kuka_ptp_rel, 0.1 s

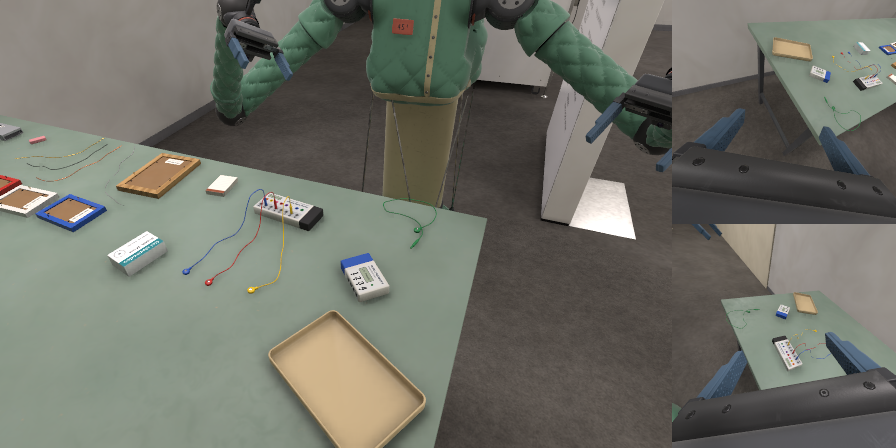R joints 22 45 3 138 -106 75 -26, 624 -260 1072, 63 65 -43, 77 -46 43, 110. L joints 25 54 2 115 -99 78 -13, 744 441 1028, 60 -52 -61, -65 -76 0, 104. Torso joints 576. Camera 1445 189 1352, -73 -27 -62, -32 95 -3

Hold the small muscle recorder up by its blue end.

R: PTP_REL {A1 0.01, A2 0.07, A3 0.01, A4 0.00, A5 0.04, A6 0.06, A7 0.00}
R: GRIP(97.0)
L: PTP_REL {A1 1.22, A2 -0.81, A3 -2.36, A4 1.44, A5 -4.53, A6 -0.40, A7 4.99}
